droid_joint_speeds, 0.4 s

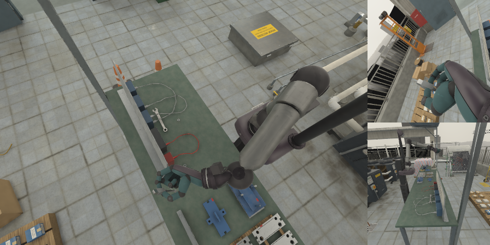R joints -14 12 5 93 102 -45 5, 666 63 647, 96 19 -23, 13 -96 -26, 4, tips 19 33 106, 18 59 108, 7 46 62, -10 43 56, -22 42 51. Torso joints 892. Base. Camera 650 124 1227, -25 -35 -90, -87 50 5

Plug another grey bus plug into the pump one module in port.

[-0.03, 0.06, 0.02, -0.07, 0.01, -0.05, 0.00, 1.00, 0.000, 0.000, 0.000, 0.000, 0.000, 0.000, 0.000, 0.000, 0.000, 0.000, 0.000, 0.000, 0.000, 0.000, 0.000, 0.000, -0.014, -0.025, 0.000]
